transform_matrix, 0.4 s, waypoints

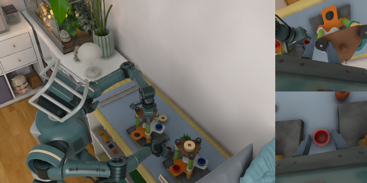R 526 210 38, 38 60 -71, 84 -54 0, 56. L 403 243 226, 0 0 -100, -28 96 0, 32. Base. Camera 654 -850 1480, -20 71 -68, 97 24 -3
right matrix: 0.381 0.844 0.379 0.526 0.595 -0.537 0.598 0.210 0.708 -0.003 -0.706 0.038; gripper: 0.056
left matrix: -0.960 -0.281 -0.002 0.403 -0.281 0.960 0.001 0.243 0.001 0.002 -1.000 0.226; gripper: 0.032
base: 0.000 0.000 0.000

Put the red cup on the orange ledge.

right matrix: 0.381 0.844 0.379 0.526 0.595 -0.537 0.598 0.210 0.708 -0.003 -0.706 0.037; gripper: 0.050
left matrix: -0.696 -0.718 -0.003 0.402 -0.718 0.696 0.001 0.244 0.001 0.002 -1.000 0.227; gripper: 0.040
